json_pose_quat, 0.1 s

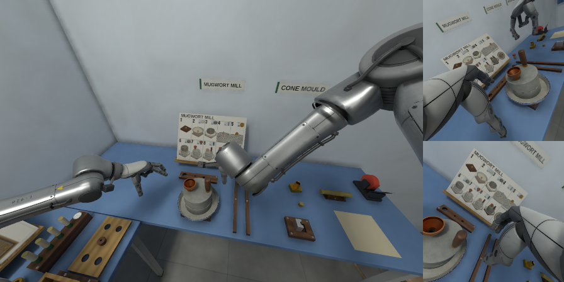R 542 30 262, 6 2 -100, 100 3 6, 59, tips 12 13 134, 26 88 135, 7 88 135, -11 43 71. L 482 327 210, 8 -25 -96, -85 49 -20, 104, tips 9 11 133, 25 -111 135, 7 -113 135, -11 -43 71. Base. Camera 141 17 716, 80 13 -59, 16 -99 0
{"right": {"position": [0.542, 0.030, 0.262], "rotation": [0.016, 0.694, 0.719, 0.026], "gripper": 0.059, "thumb": [0.012, 0.013, 0.134], "index": [0.026, 0.088, 0.135], "middle": [0.007, 0.088, 0.135], "ring": [-0.011, 0.043, 0.071]}, "left": {"position": [0.482, 0.327, 0.210], "rotation": [0.027, 0.488, -0.862, 0.133], "gripper": 0.104, "thumb": [0.009, 0.011, 0.133], "index": [0.025, -0.111, 0.135], "middle": [0.007, -0.113, 0.135], "ring": [-0.011, -0.043, 0.071]}, "base": [0.000, 0.000, 0.000]}

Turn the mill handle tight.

{"right": {"position": [0.545, -0.012, 0.266], "rotation": [0.024, 0.635, 0.771, 0.040], "gripper": 0.060, "thumb": [0.013, 0.013, 0.134], "index": [0.026, 0.089, 0.135]}, "left": {"position": [0.482, 0.328, 0.210], "rotation": [0.026, 0.488, -0.862, 0.132], "index": [0.025, -0.112, 0.135], "ring": [-0.011, -0.043, 0.070]}}
